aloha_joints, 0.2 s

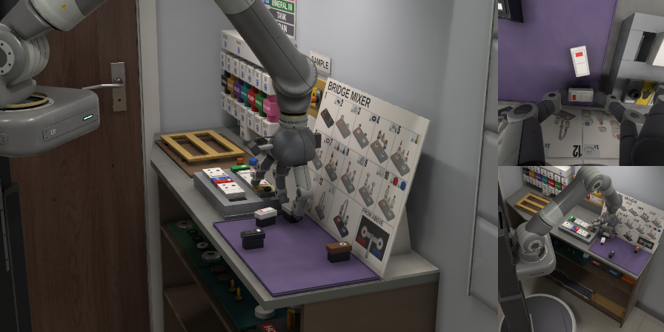R joints -12 47 16 99 -28 43 -109, 569 241 45, -2 3 -100, -70 72 4, 47, tips 0 -36 176, 30 124 157, 0 34 178, -30 125 157. Torso joints 855. Base. Camera 1068 -1284 633, -35 89 -30, 93 36 0
[-0.203, 0.827, 0.287, 1.725, -0.480, 0.744, -1.900, 0.31, 0.000, -0.036, 0.176, 0.030, 0.124, 0.157, 0.000, 0.034, 0.178, -0.030, 0.125, 0.157, 0.855, 0.000, 0.000, 0.000]

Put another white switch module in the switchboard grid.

[-0.203, 0.830, 0.287, 1.719, -0.481, 0.749, -1.902, 0.28, 0.000, -0.035, 0.176, 0.030, 0.124, 0.157, 0.000, 0.033, 0.178, -0.030, 0.125, 0.156, 0.855, 0.000, 0.000, 0.000]
